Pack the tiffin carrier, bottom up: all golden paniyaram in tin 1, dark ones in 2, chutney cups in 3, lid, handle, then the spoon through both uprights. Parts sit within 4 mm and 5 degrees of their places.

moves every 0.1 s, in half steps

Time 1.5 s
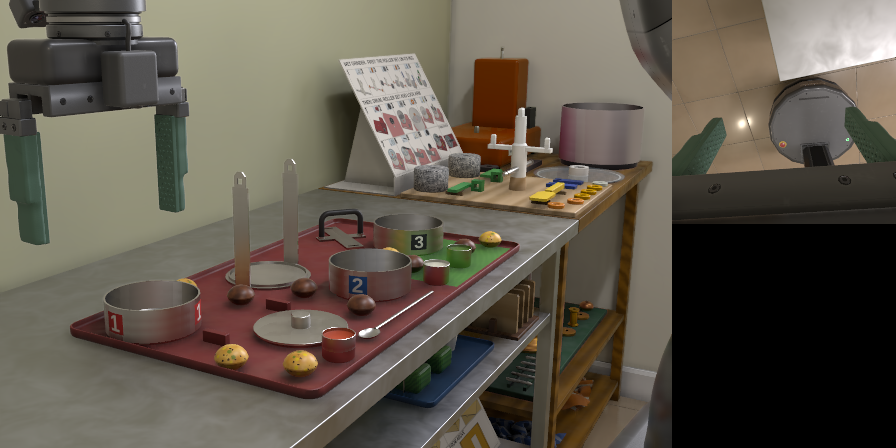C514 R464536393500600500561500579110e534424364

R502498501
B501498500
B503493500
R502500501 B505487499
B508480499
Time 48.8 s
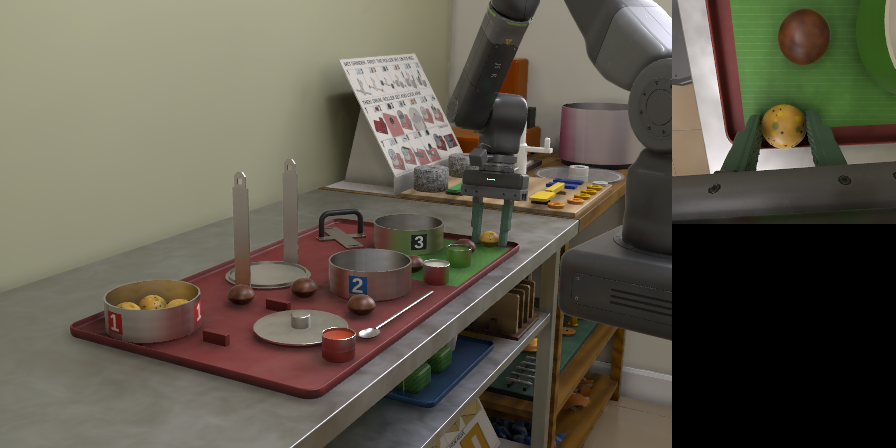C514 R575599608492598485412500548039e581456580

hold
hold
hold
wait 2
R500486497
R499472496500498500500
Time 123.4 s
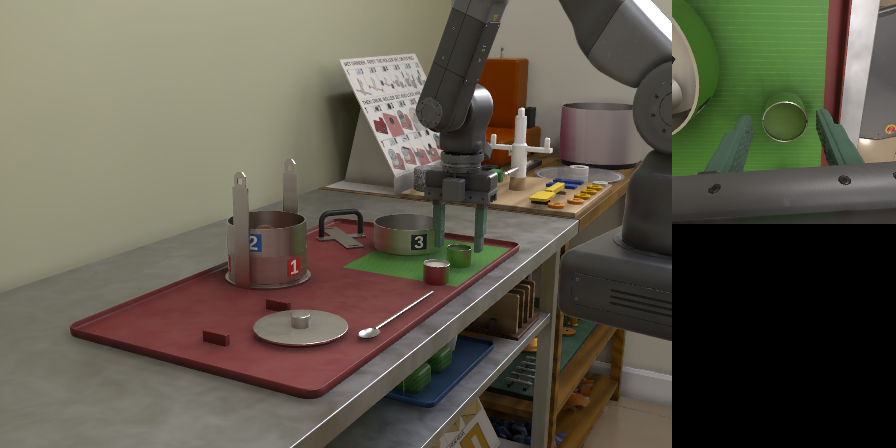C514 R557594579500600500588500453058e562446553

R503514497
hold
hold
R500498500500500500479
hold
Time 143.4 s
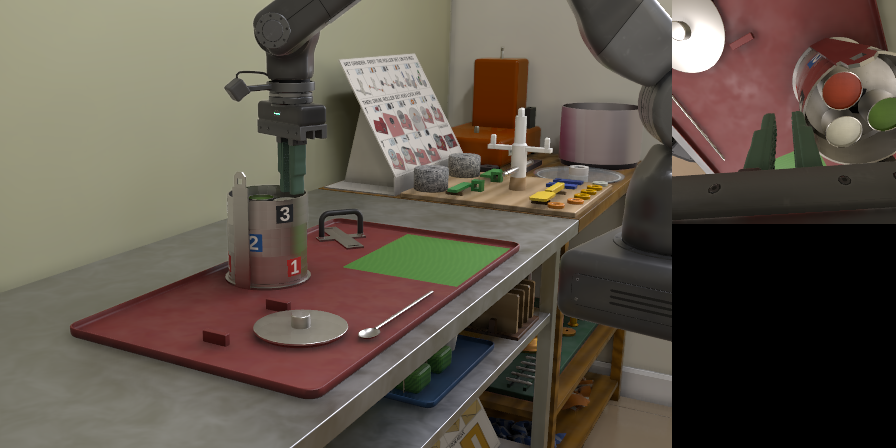C514 R489562544500600500439500579025e552441518

R511518411500508500500
R515532403499508498500
R512540403500510500500
R512550406500510500500
R513554410500508500500
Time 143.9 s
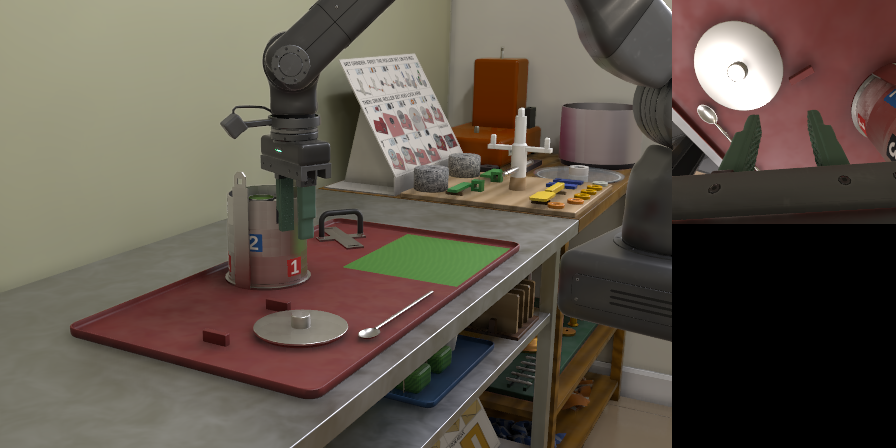C514 R492573518500600501446500584042e549442505

R512552419498508501500
R511546430498508501500
R508534451
R504520470500502500500
R504508486
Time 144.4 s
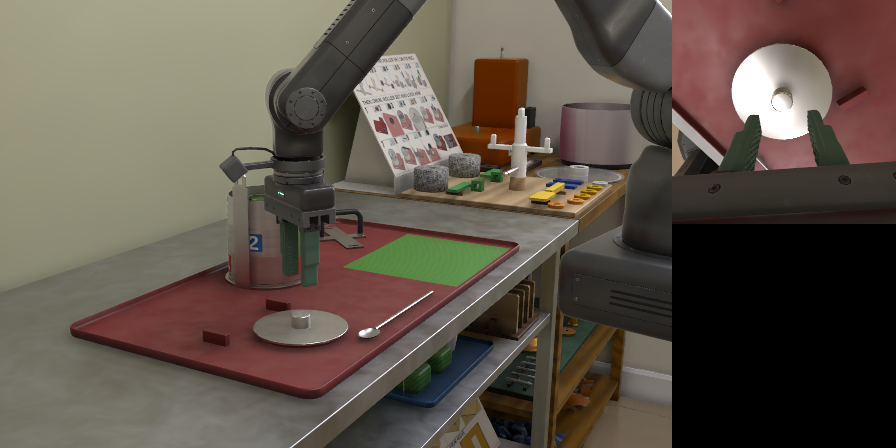C514 R493583504500600501450500587042e544447495

hold
hold
hold
R501512502
R501528502
R501548502
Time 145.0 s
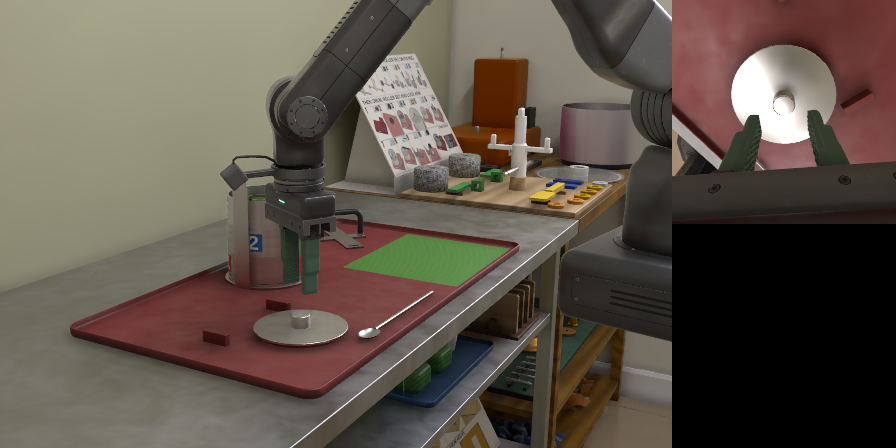C514 R493586504500600501450500587042e542449494

R503562500
R503554500498500501500
R501536502
R501516502
hold
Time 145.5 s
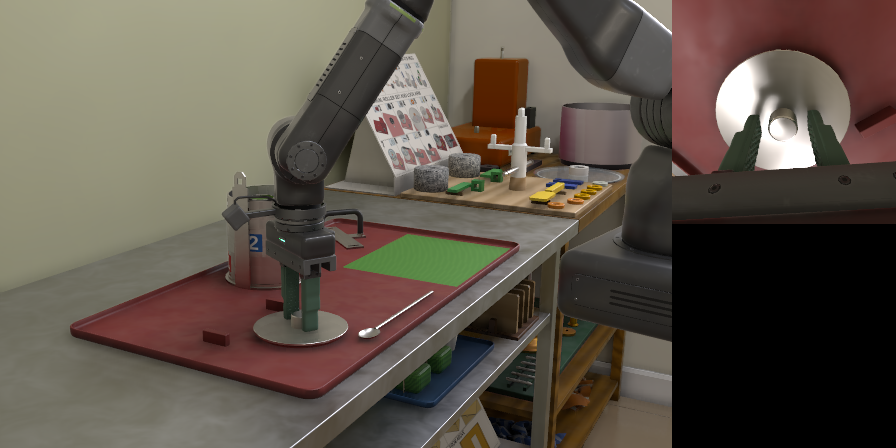C514 R493598504500600500450500587042e535457494

hold
R502498499500500500472
hold
R503498500
hold
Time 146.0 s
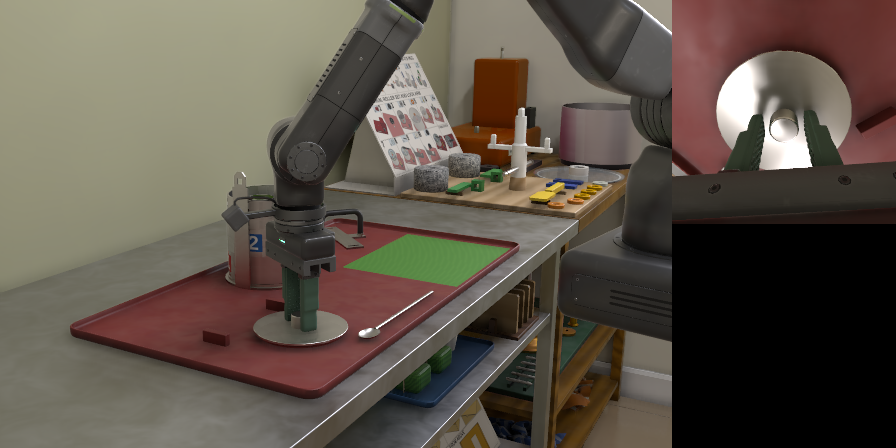C514 R493598504500600500450500587026e535457494

hold
hold
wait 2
R501486502500502500500
R501468502500506500500
R500442506500514500500
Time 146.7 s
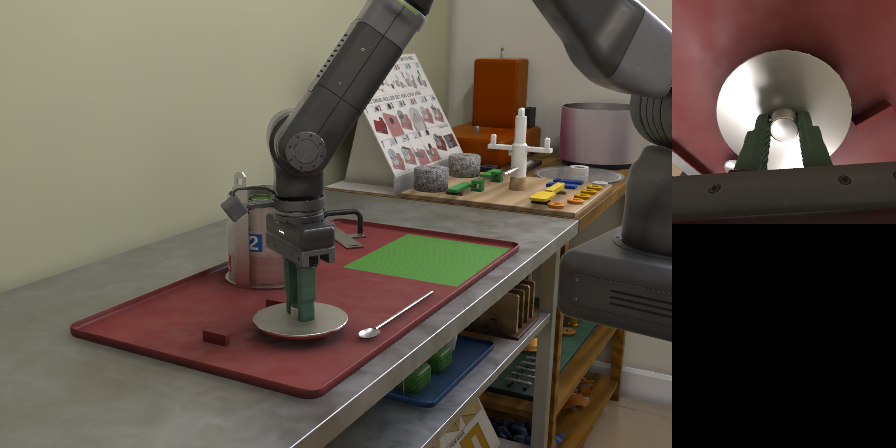C514 R493593504500600500453500588024e537455494

R499420514500524500500
R497406527500532500500
R491402539500536500500
R487404553500538500500
R487410564500536500500
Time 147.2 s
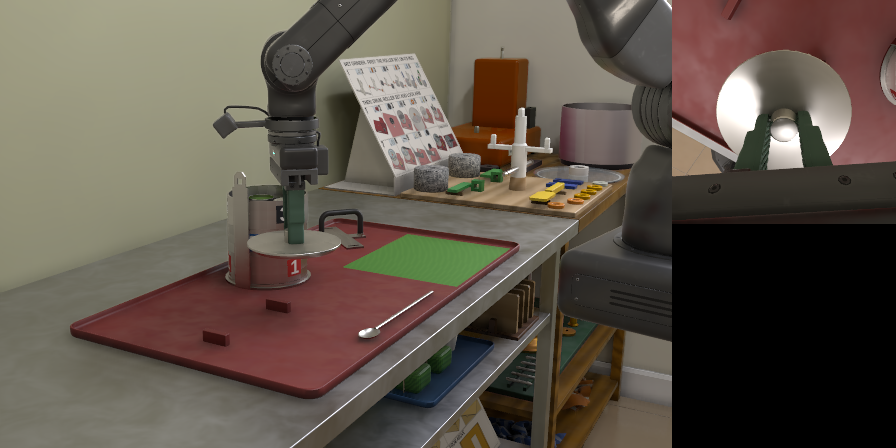C514 R491569514500600500483500599024e550442501

R485418571500536500500
R483424575500536500500
R481430582501534502500
R481434585503534500500
R480442588502536499500
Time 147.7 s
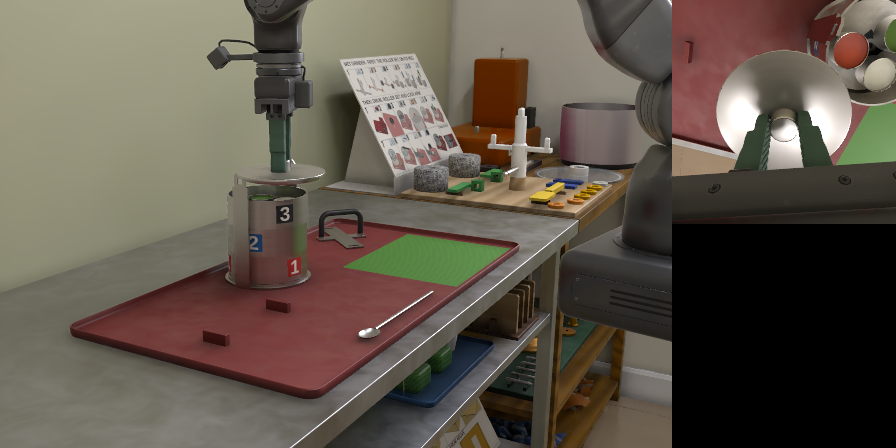C514 R485550536500600500516500599024e556437511

R479452589500536500500
R481472585500534500500
R484490577500530500500
R486512570501526502500
R487524564501524502500
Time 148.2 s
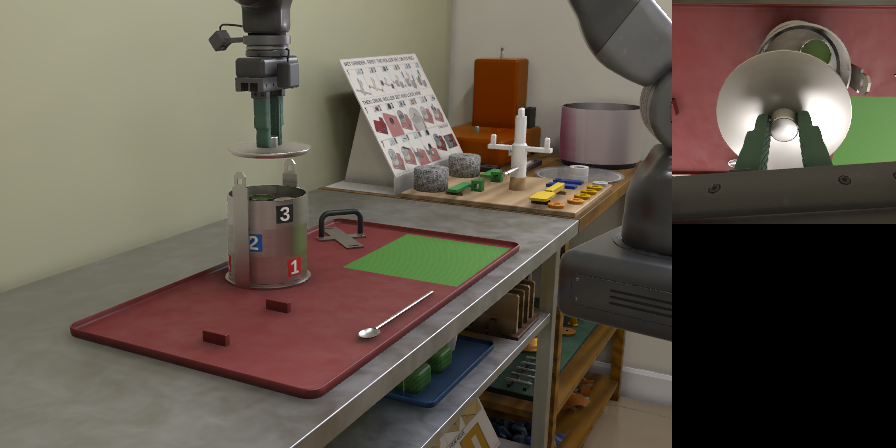C514 R480547557500600500544500590024e553441522

R491526548500518500500
R493516529500510500500
R499504514501504502500
hold
hold
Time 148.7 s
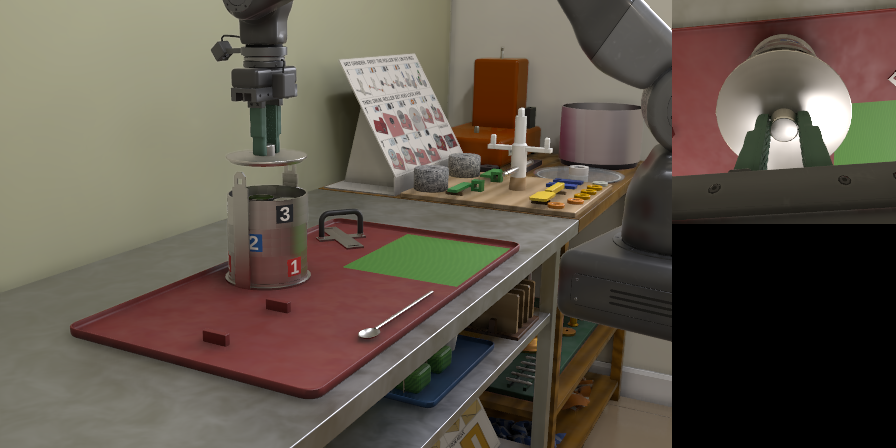C514 R478550563500600500550500586024e549444526

hold
R502508499
R502518499
R503534500
R503542500
R503542500
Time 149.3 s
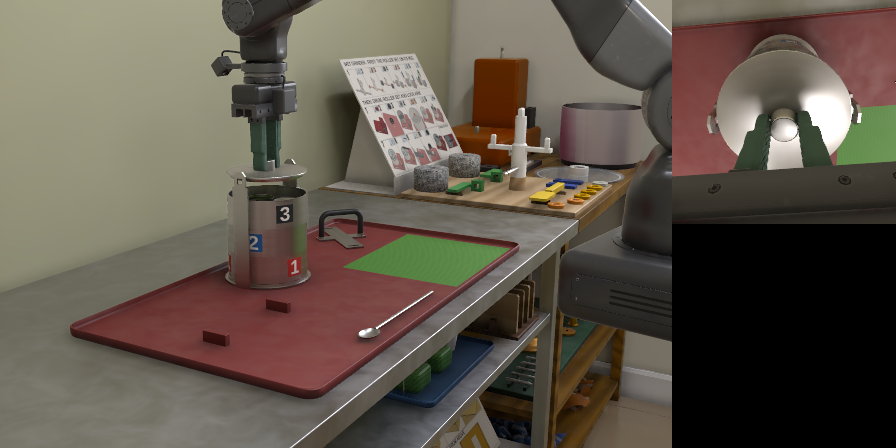C514 R478557563500600500550500586024e546447527

R502532499
R503520500
R503514500
R503512500
R503510500
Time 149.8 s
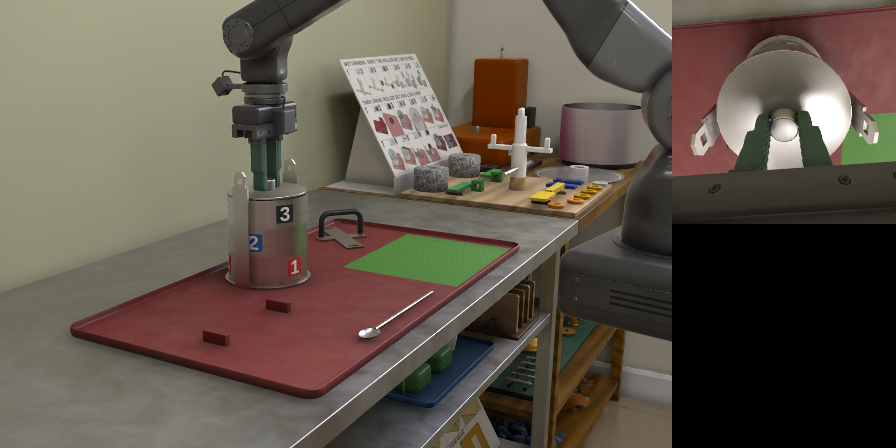C514 R478564563500600500550500586024e543450527

hold
hold
R503500500500500500510
hold
hold
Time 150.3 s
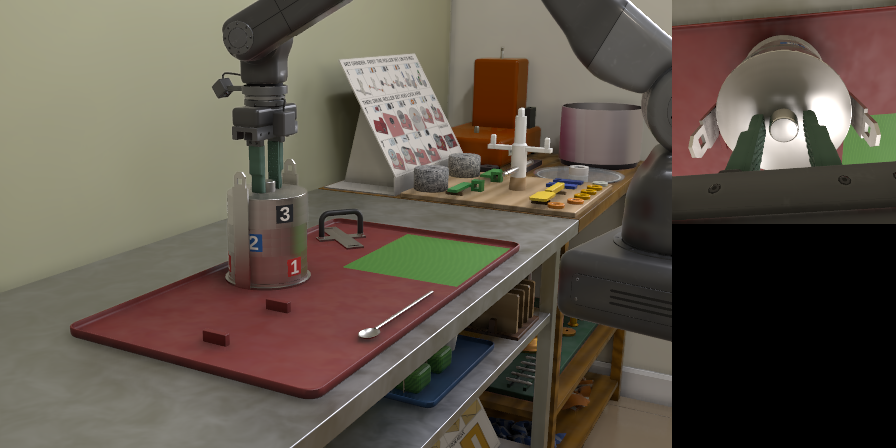C514 R478565563500600500550500586034e543450527

R502498499
hold
hold
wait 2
R503486500
R504474502
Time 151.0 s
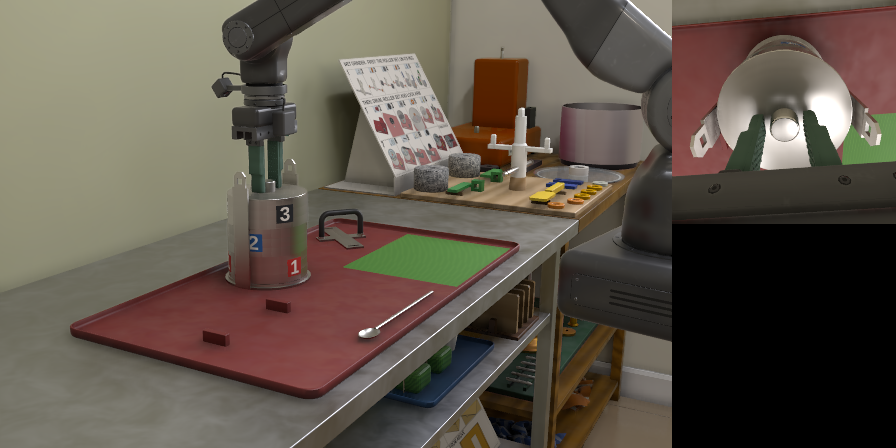C514 R478564563500600500550500586034e544450527

R507458505500494500500
R509450513500486500500
R518450530500480500500
R527456550500476500500
R537468571500472500500
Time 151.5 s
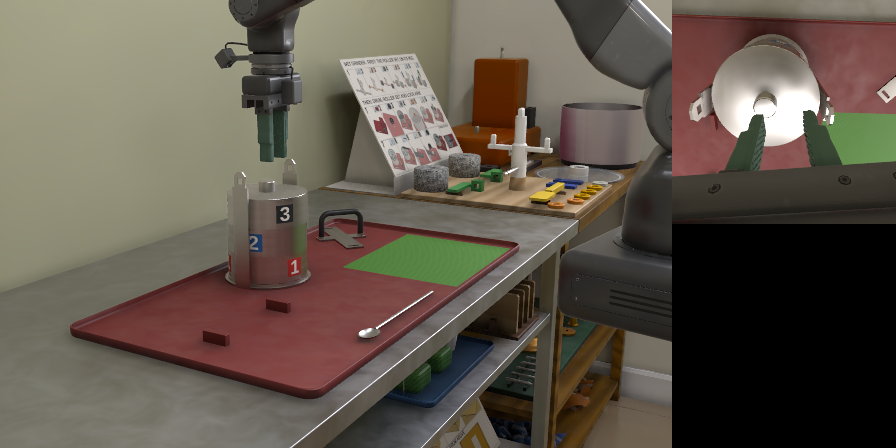C514 R481552569500600500538500593034e550445529

R544478586500470500500
R547494592500468500500
R547508592500468500500
R546524587500468500500
R543538584501468502500
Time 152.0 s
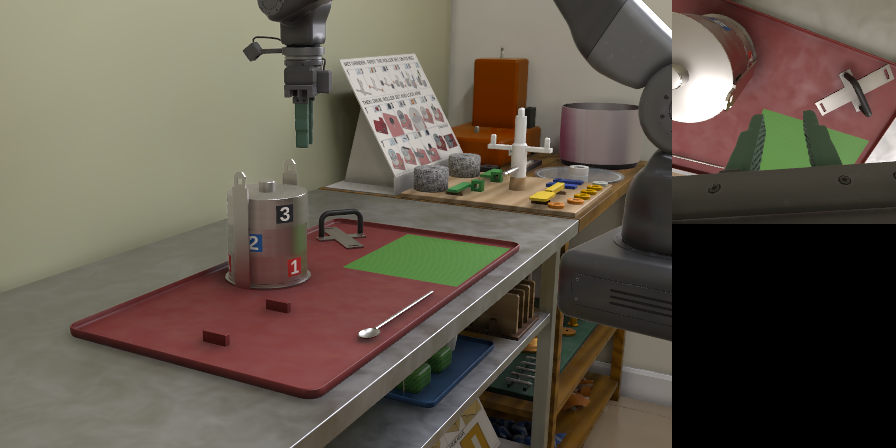C514 R493552593500600499509501600034e554446542

R541550578501468502500
R540560574502468499500
R537566571502470499500
R536566567500472500500
R532560559501474502500
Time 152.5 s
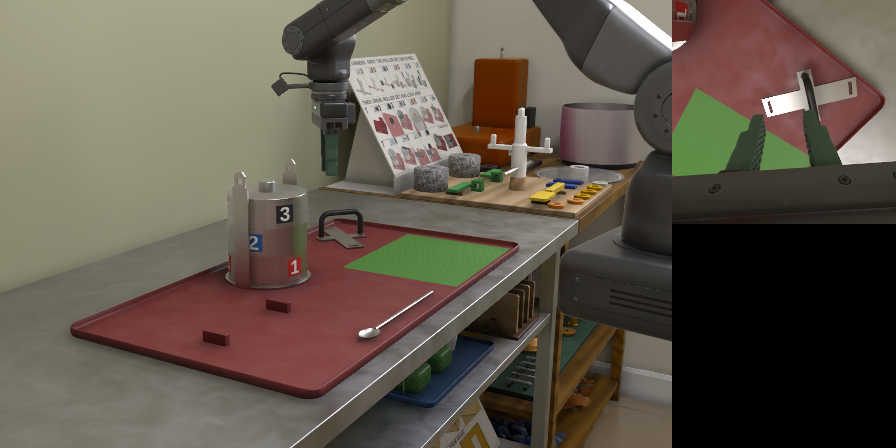C514 R503569614500600499480501598034e552456556

R529552552501476502500
R521538537502484499500
R511522522502490499500
R505508509
hold
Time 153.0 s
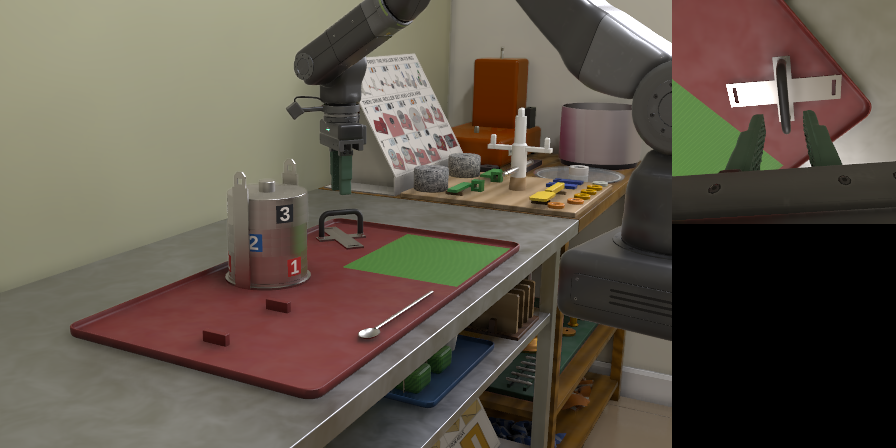C514 R508578623501600500467500594034e551463563

R502498499
hold
hold
hold
R500498497
hold
R500498497
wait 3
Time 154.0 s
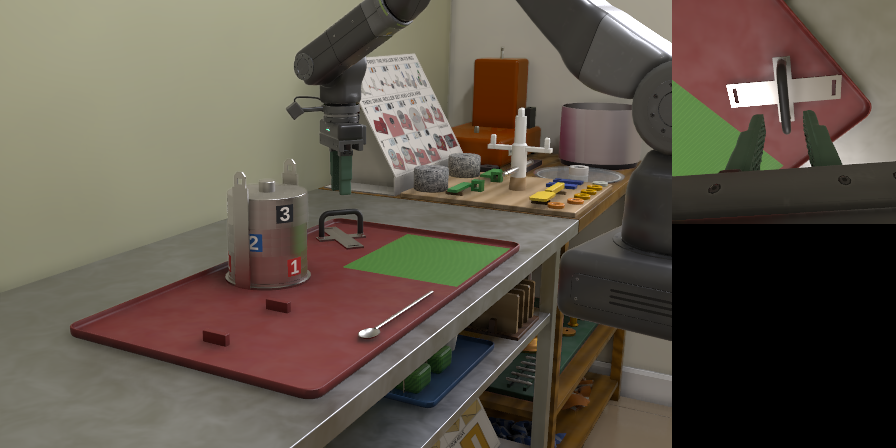C514 R508578623500600500467500594034e551463563

R502510499
R502524499
R502542499
R502550499
R502544499
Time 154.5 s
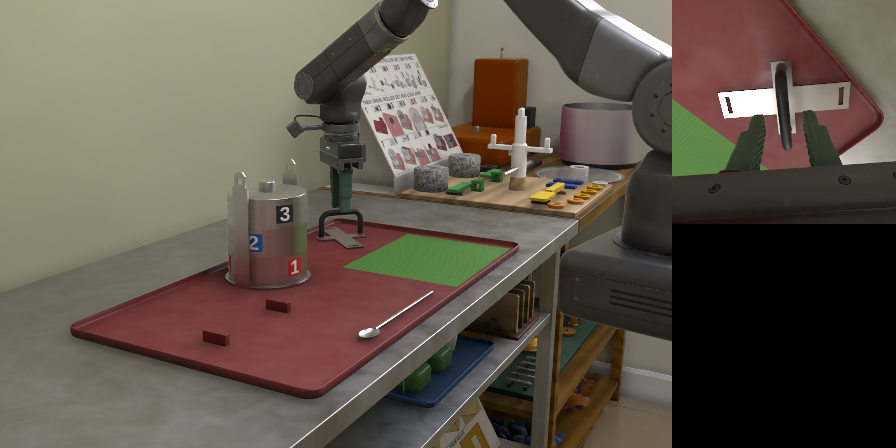C514 R508587623501600500467500594034e549467565

R502530499
R502514499
hold
hold
R502498499498500501466
hold
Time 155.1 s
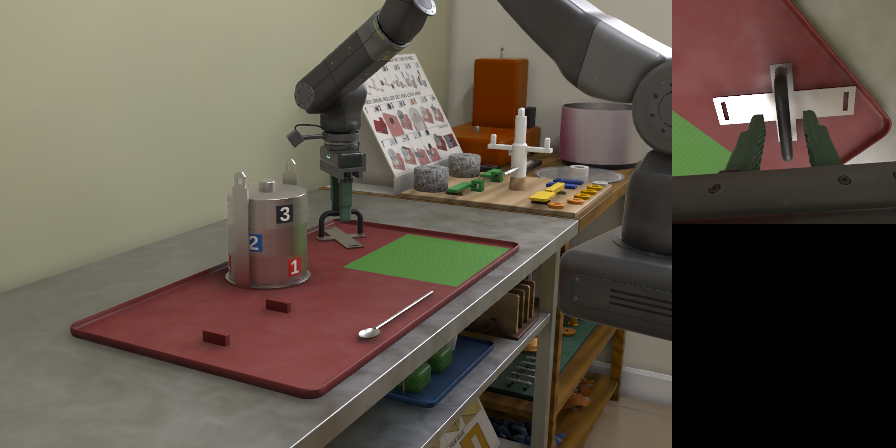C514 R508590623500600500467500594034e548470566

hold
hold
hold
hold
hold
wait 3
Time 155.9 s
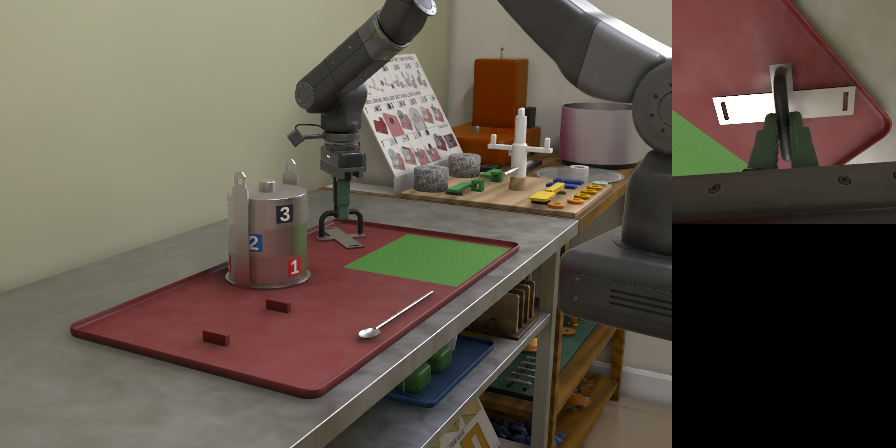C514 R508590623500600499467501594010e548470567

R500486500
R500468497503504500500
R499440493503512500500
R495416485500520500500
R489402478500524500500
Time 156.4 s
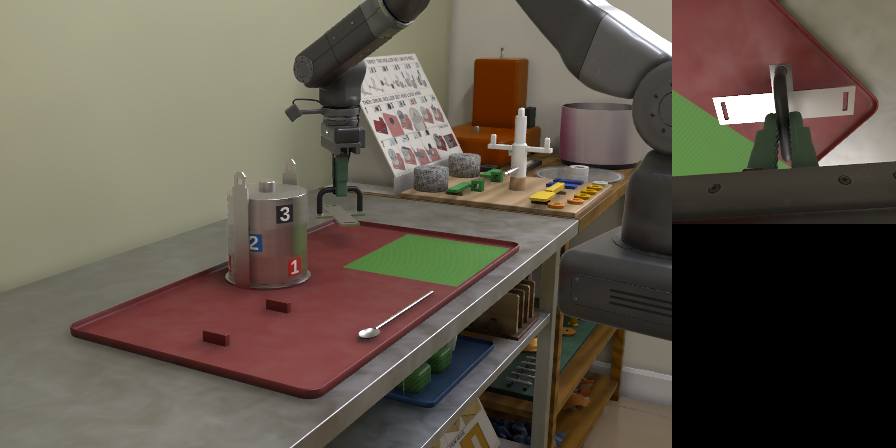C514 R507576621500600500477500597010e551462563

R484396469500526500500
R480396459500528500500
R477400451500528500500
R475410443500528500500
R468418432498530501500
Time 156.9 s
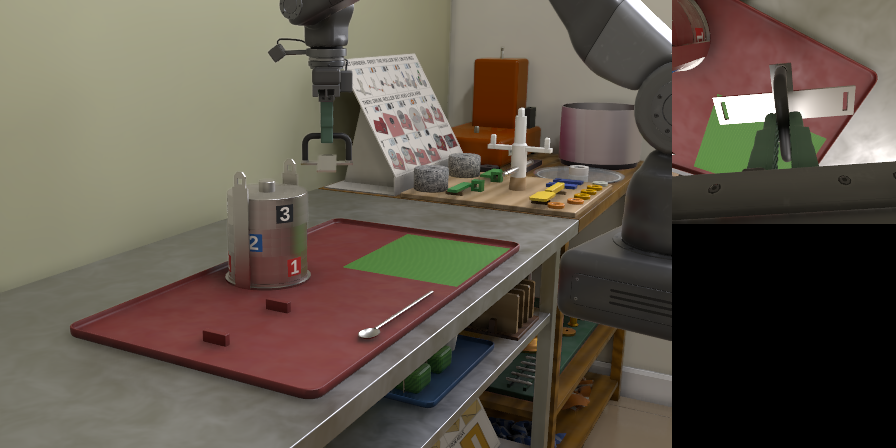C514 R500550608500600501504499600010e556448550

R462432422498530501500
R457448413500530500500
R456468406499530498500
R454480403500528500500
R452490401500528500500
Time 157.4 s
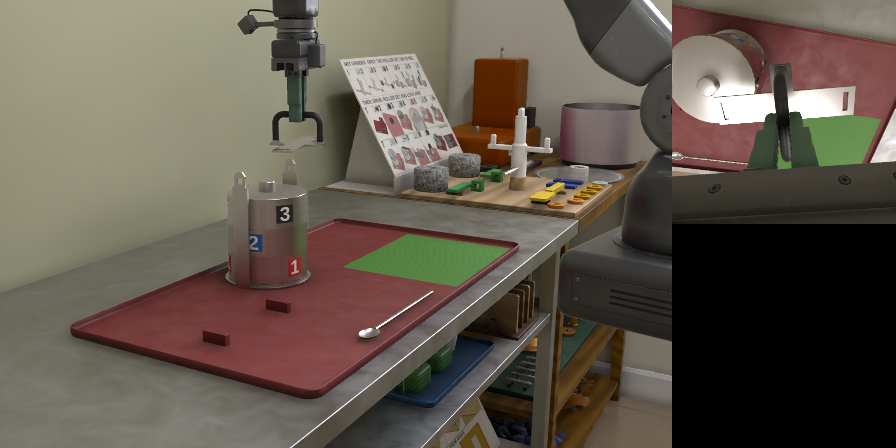C514 R488540584500600501531499595010e556442535

R452498401498528501500
R457504410498526501500
R465508425498522501500
R477510449500516500500
R489512472500510500500
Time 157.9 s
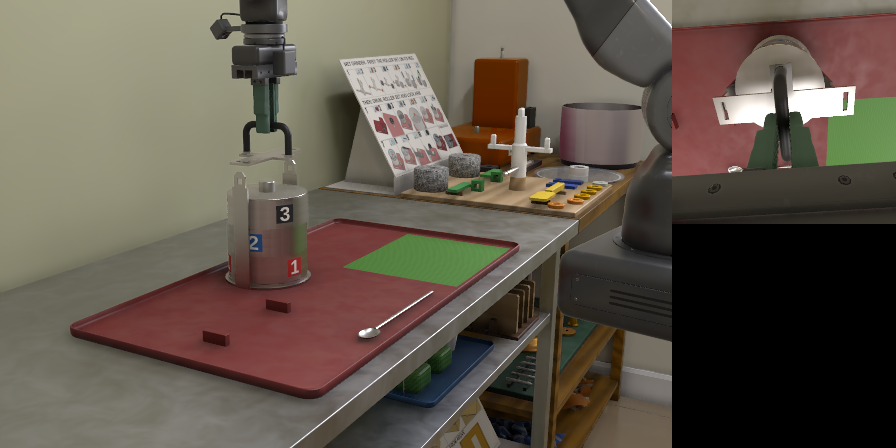C514 R478542564500600500550499587010e552442525

R498506489
R500500497498502501500
hold
R503498500
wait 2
R504498502
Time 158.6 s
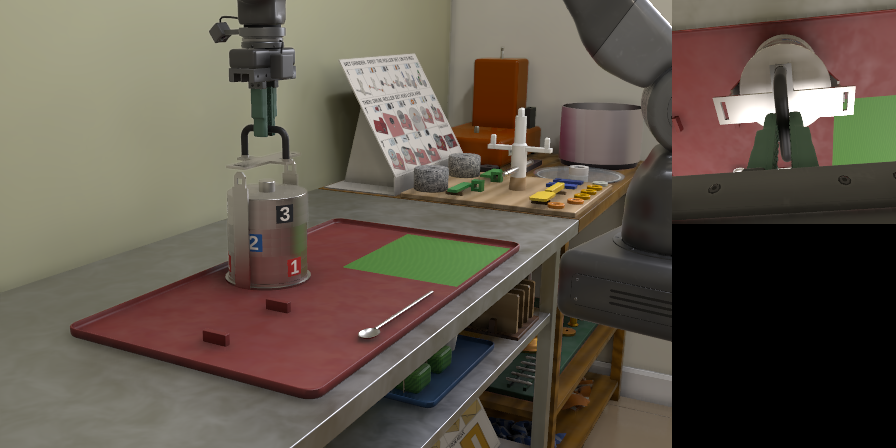C514 R478543563500600500551500586010e551442525

hold
hold
hold
R503502500
R503508500
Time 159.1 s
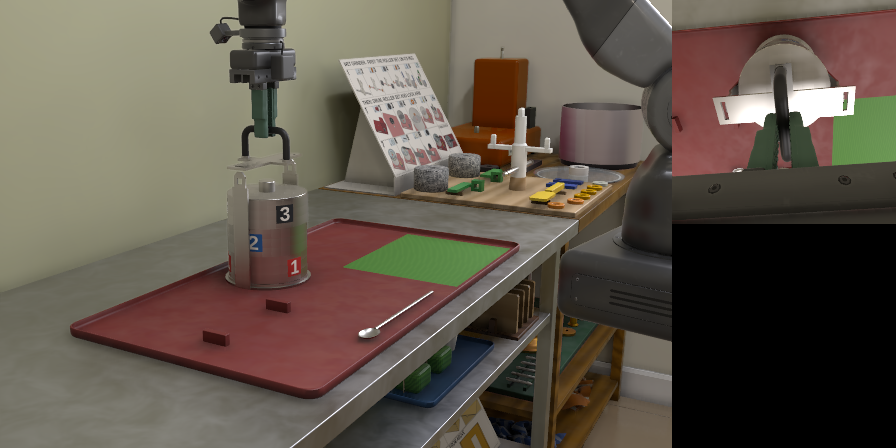C514 R478544563500600500551500586010e551442525

R503514500
R503514500
R503516500
R503518500
R503518500
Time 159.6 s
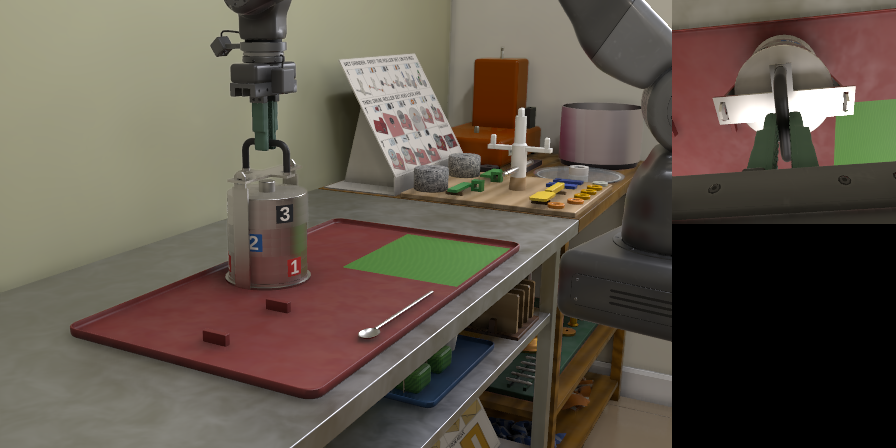C514 R478549563500600500551500586010e550444526

R503516500
hold
R503502500
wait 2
R502500499500500500512
hold
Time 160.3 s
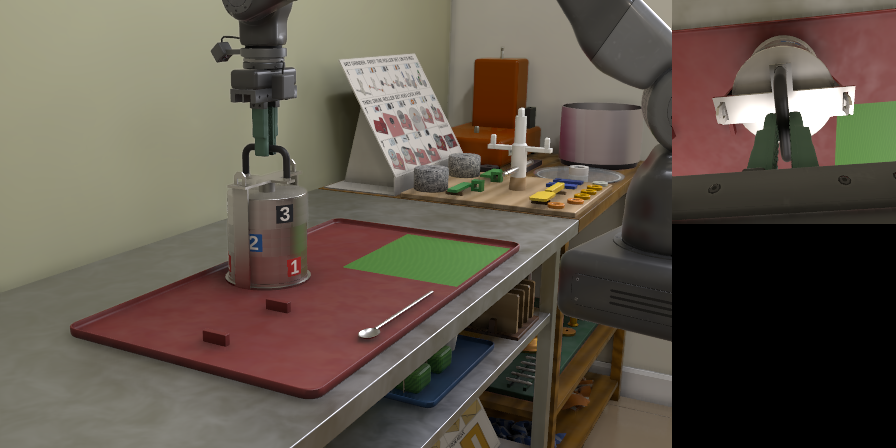C514 R478551563500600500551500586010e549445526

hold
R504498499
hold
hold
hold
hold
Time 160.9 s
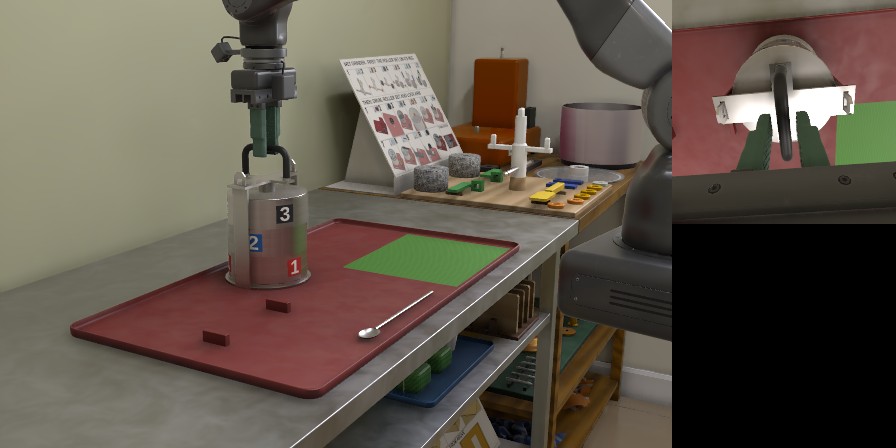C514 R478551563500600500551500586022e549445526

R503484500500494500514
R504468499500486500500
R508448493500476500500
R513436484500464500500
R519440473500456500500
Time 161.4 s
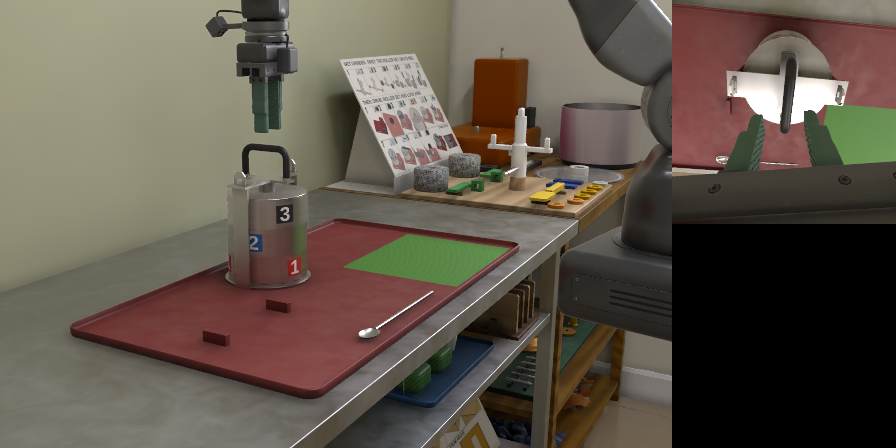C514 R479541562500600500535500594036e553441524

R528460465500452500500
R538488455500448500500
R544512444500448500500
R548534433500448500500
R552552429500448500500
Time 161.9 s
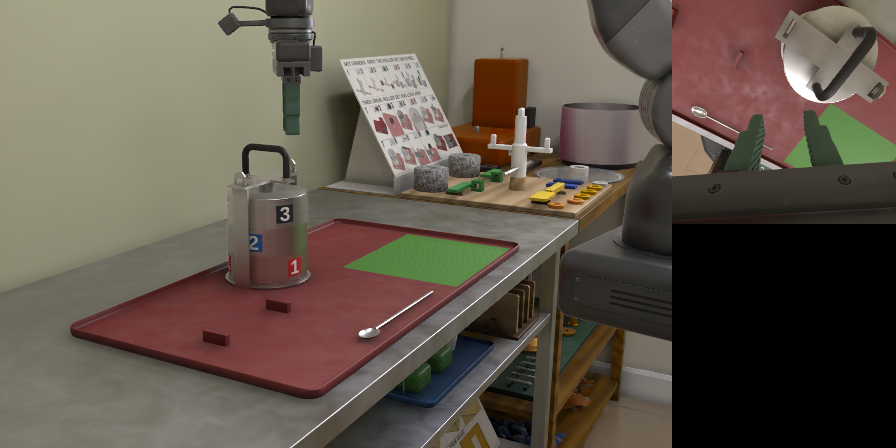C514 R490542546500600500482500598036e562433517

R554564428500452500500
R552570432500456500500
R552574432500460500500
R551574433500460500500
R551574433500460500500
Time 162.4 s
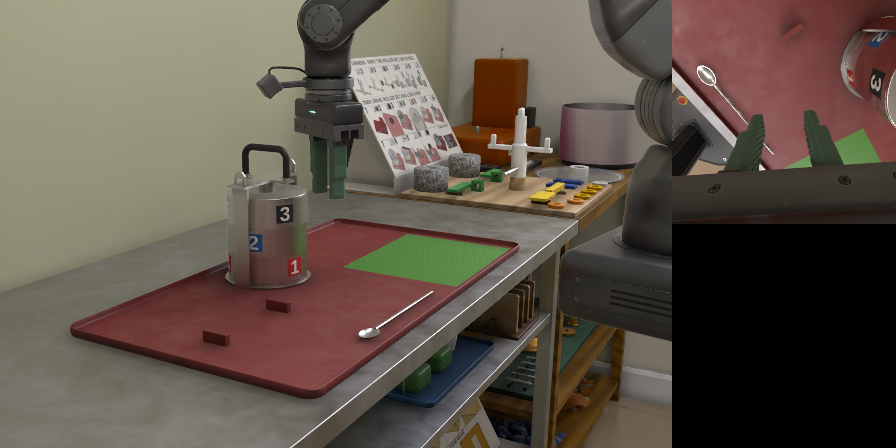C514 R504561527500600501445499583036e562433509

R551574433499460498500
R551572433499460498500
R550572436498462501500
R547568438498464501500
R543560445500468500500
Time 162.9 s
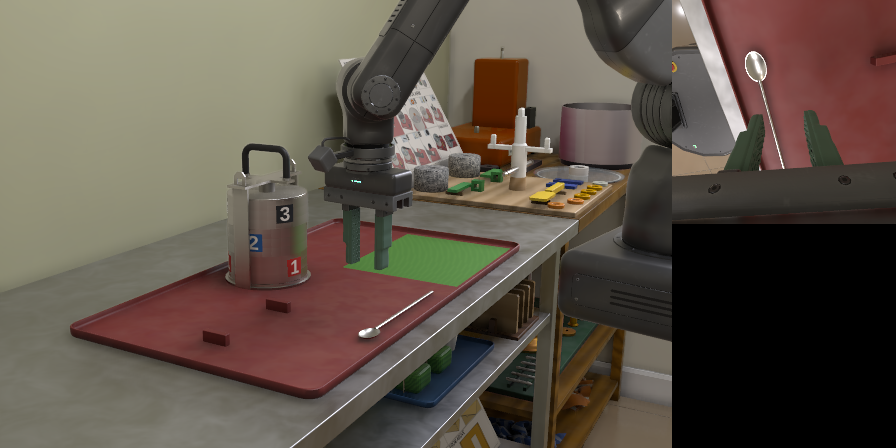C514 R517581510500600500419500558036e555438499

R531544460500476500500
R520526477500486500500
R511510491498494501500
R503502497
hold
